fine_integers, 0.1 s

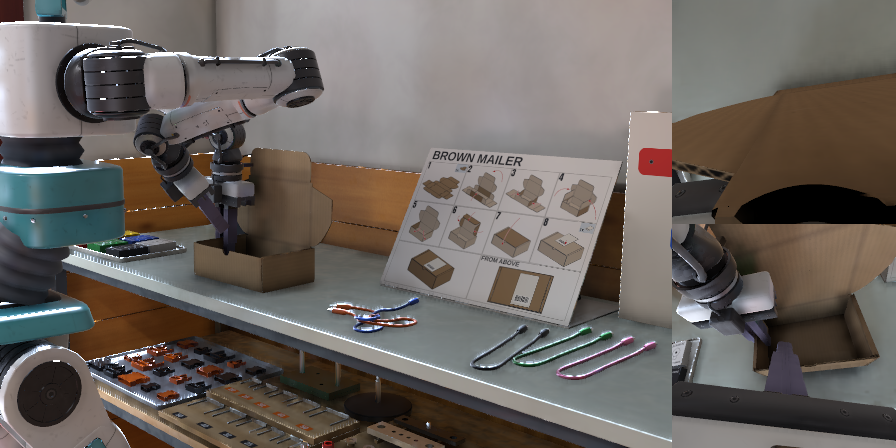R 422 37 114, 67 16 -72, -13 -93 -33, 0. L 487 109 29, 0 5 -100, 3 -100 -5, 10. Base. Camera -577 -1350 393, 68 72 -16, 72 -69 0
42187,3651,11447,-26699,3575,-10087,0,48689,10852,2945,-30915,-417,-57,1030,0,0,0

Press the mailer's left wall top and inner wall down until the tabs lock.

41835,4916,11310,-26180,3821,-10644,423,48734,10953,2950,-30880,-410,-9,759,-3,-1,0
